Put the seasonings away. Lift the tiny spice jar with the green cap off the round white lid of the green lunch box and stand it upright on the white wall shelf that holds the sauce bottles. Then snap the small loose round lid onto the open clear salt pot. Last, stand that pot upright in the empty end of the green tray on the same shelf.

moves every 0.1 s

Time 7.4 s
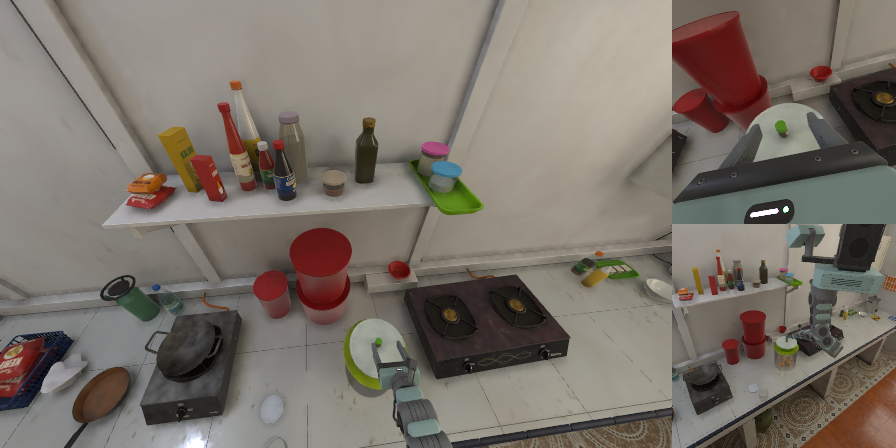C543 R542710322494557582600500508077e553665206

R498507503500500500492
R497514507500500500483
R495520510500499500500
R494523511500499500477
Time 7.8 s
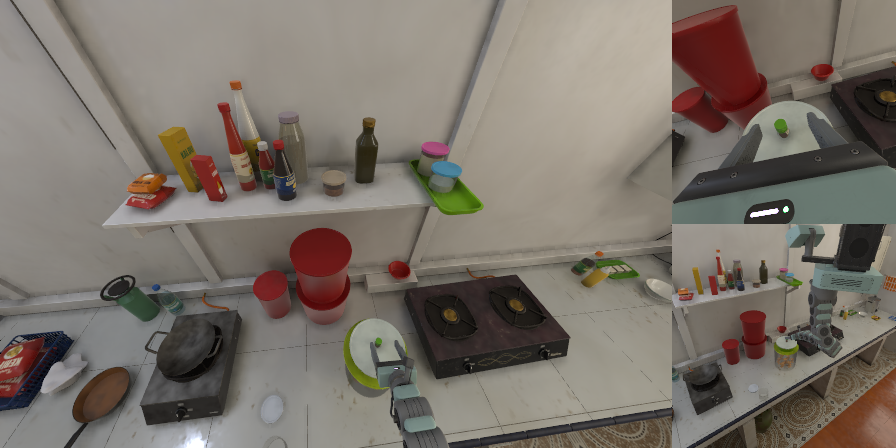C543 R541716324493557582600500508077e552668209

R494523512
R495522511500500500483
R496518510
R498516508
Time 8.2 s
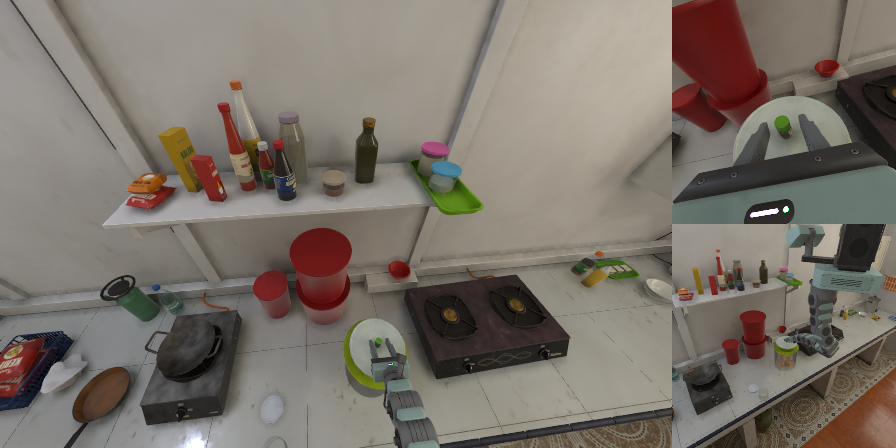C543 R539725329492557582600501509051e549674214

R499510508
R499507507
R500504504
hold
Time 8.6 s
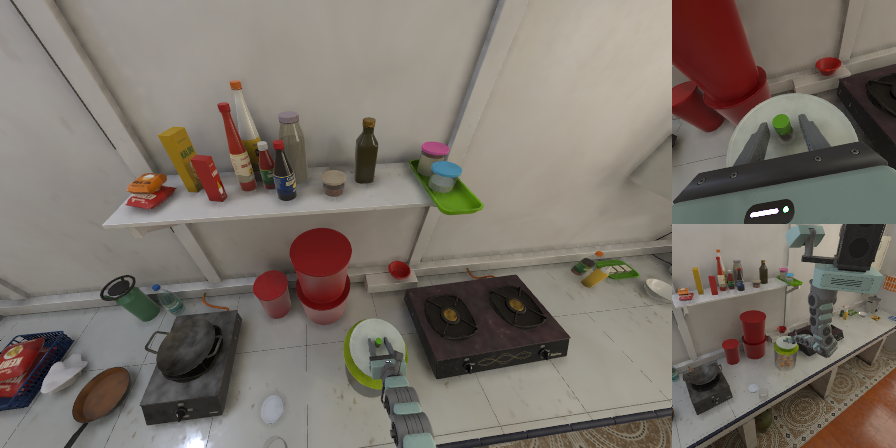C543 R538729332493557582600500509051e548676217

hold
R500499500500500500465
hold
R500500500
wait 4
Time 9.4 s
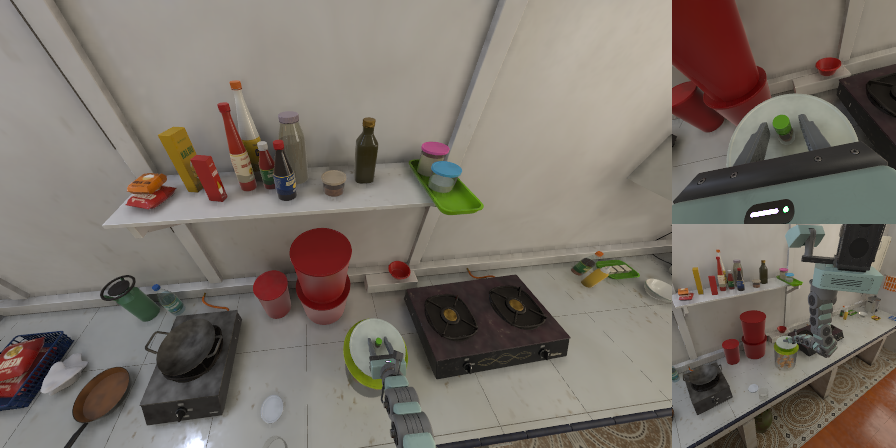C543 R538728332493557582600500509051e548676217

hold
hold
hold
hold
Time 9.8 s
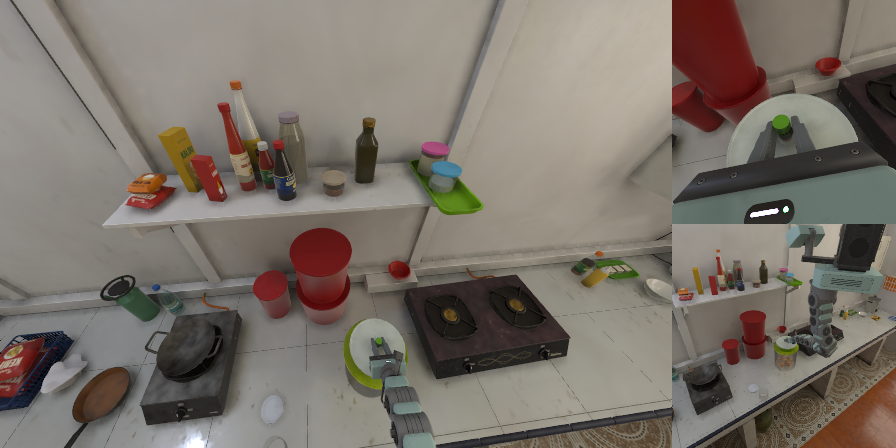C543 R538728332493557582600500509026e548676217

hold
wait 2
R500491503
R500481506
R500471510
